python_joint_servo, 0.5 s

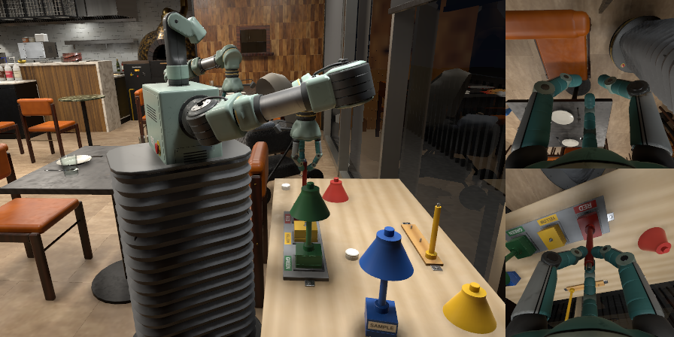R joints 114 49 -106 135 -106 96 -139, 351 -201 198, -1 0 -100, 98 22 0, 8, tips 0 -12 146, 10 5 146, -11 7 146. L joints 127 73 -103 120 -117 131 -91, 354 379 289, 0 0 -100, -2 -100 0, 29, tips 0 23 146, 20 -11 146, -19 -11 146. Torso joints 330. Base. Camera -249 -1108 559, 40 86 -32, 90 -43 -3
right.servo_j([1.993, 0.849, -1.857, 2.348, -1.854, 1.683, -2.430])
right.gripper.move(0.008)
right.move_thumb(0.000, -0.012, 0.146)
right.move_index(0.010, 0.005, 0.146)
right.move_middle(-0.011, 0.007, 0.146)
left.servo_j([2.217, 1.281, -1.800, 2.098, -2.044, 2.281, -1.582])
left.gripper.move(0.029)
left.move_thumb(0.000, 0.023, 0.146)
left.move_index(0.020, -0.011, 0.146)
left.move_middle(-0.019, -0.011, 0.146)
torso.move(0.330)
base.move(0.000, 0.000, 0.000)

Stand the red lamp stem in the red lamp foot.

right.servo_j([1.980, 0.843, -1.858, 2.349, -1.865, 1.676, -2.401])
right.gripper.move(0.000)
right.move_thumb(0.000, 0.001, 0.140)
right.move_index(-0.005, -0.004, 0.136)
right.move_middle(0.005, -0.003, 0.136)
